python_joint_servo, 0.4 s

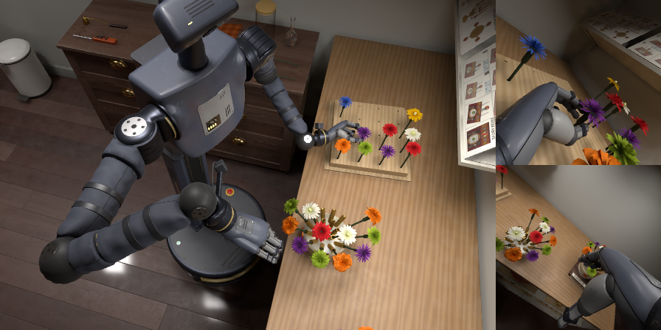R joints 91 70 -67 128 -93 77 -150, 442 -220 1240, 0 -1 -100, 87 49 0, 96, tips 15 -12 123, 21 106 124, 4 106 125, -13 107 122, -28 104 102. L joints -22 31 -14 94 108 71 18, 400 482 903, 95 31 -11, 30 -95 -8, 15, tips 15 -31 124, 24 -61 125, 6 -60 125, -10 -40 66, -21 -39 60. Torso joints 819. Base. Camera 650 -461 2076, -36 40 -84, 75 66 -1
right.servo_j([1.591, 1.224, -1.161, 2.237, -1.619, 1.344, -2.617])
right.gripper.move(0.096)
right.move_thumb(0.015, -0.012, 0.123)
right.move_index(0.021, 0.106, 0.124)
right.move_middle(0.004, 0.106, 0.125)
right.move_ring(-0.013, 0.107, 0.122)
right.move_little(-0.028, 0.104, 0.102)
left.servo_j([-0.388, 0.536, -0.243, 1.649, 1.881, 1.248, 0.313])
left.gripper.move(0.015)
left.move_thumb(0.015, -0.031, 0.124)
left.move_index(0.024, -0.061, 0.125)
left.move_middle(0.006, -0.060, 0.125)
left.move_ring(-0.010, -0.040, 0.066)
left.move_little(-0.021, -0.039, 0.060)
torso.move(0.819)
base.move(0.000, 0.000, 0.000)

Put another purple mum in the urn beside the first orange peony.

left.gripper.move(0.005)
left.move_thumb(0.015, -0.034, 0.124)
left.move_index(0.024, -0.055, 0.125)
left.move_middle(0.006, -0.055, 0.125)
left.move_ring(-0.010, -0.041, 0.065)
